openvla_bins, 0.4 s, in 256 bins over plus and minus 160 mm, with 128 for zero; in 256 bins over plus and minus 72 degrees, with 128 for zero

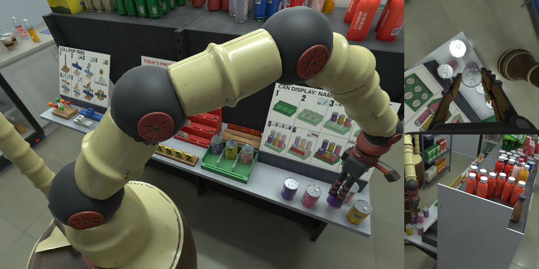R 476 185 766, 7 72 69, -82 44 -37, 51. Base. Camera 1702, -6 -72 -69

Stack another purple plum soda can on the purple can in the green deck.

89 78 119 127 138 138 86 128 128 128
